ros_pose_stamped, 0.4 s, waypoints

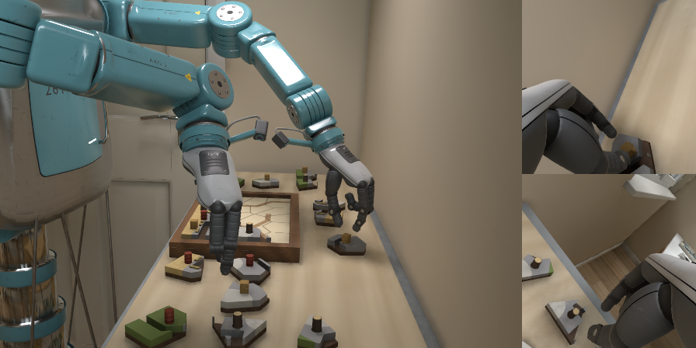R 500 -253 111, 1 0 -100, 43 -90 0, 11, tips 15 29 125, 16 65 125, 6 43 74. L 632 66 67, 0 0 -100, -90 44 0, 10, tips 15 -29 124, 15 -65 125, 6 -43 74. Base. Camera 691 -848 377, -23 94 -24, 97 24 2
right_pose: {position: {x: 0.5001, y: -0.2533, z: 0.1112}, orientation: {x: -0.976, y: -0.219, z: -0.004, w: 0.002}}
right_gripper: {position: 0.0106}
right_thumb: {thumb_x: 0.0153, thumb_y: 0.0288, thumb_z: 0.1246}
right_index: {index_x: 0.0157, index_y: 0.0652, index_z: 0.1253}
right_middle: {middle_x: 0.0062, middle_y: 0.0434, middle_z: 0.0742}
left_pose: {position: {x: 0.6318, y: 0.0660, z: 0.0666}, orientation: {x: 0.530, y: -0.848, z: 0.002, w: 0.000}}
left_gripper: {position: 0.0103}
left_thumb: {thumb_x: 0.0152, thumb_y: -0.0288, thumb_z: 0.1239}
left_index: {index_x: 0.0149, index_y: -0.0650, index_z: 0.1255}
left_middle: {middle_x: 0.0064, middle_y: -0.0433, middle_z: 0.0743}
base: {forward: 0.0000, left: 0.0000, turn_left: 0.000}

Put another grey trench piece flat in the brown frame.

right_pose: {position: {x: 0.5002, y: -0.2532, z: 0.1115}, orientation: {x: -0.976, y: -0.219, z: -0.004, w: 0.002}}
right_gripper: {position: 0.0109}
right_thumb: {thumb_x: 0.0154, thumb_y: 0.0286, thumb_z: 0.1246}
right_index: {index_x: 0.0156, index_y: 0.0652, index_z: 0.1252}
right_middle: {middle_x: 0.0067, middle_y: 0.0440, middle_z: 0.0742}
left_pose: {position: {x: 0.6316, y: 0.0666, z: 0.0431}, orientation: {x: 0.534, y: -0.845, z: -0.002, w: -0.001}}
left_gripper: {position: 0.0015}
left_thumb: {thumb_x: 0.0153, thumb_y: -0.0345, thumb_z: 0.1239}
left_index: {index_x: 0.0157, index_y: -0.0564, index_z: 0.1255}
left_middle: {middle_x: 0.0064, middle_y: -0.0433, middle_z: 0.0745}
base: {forward: 0.0001, left: -0.0003, turn_left: 0.000}
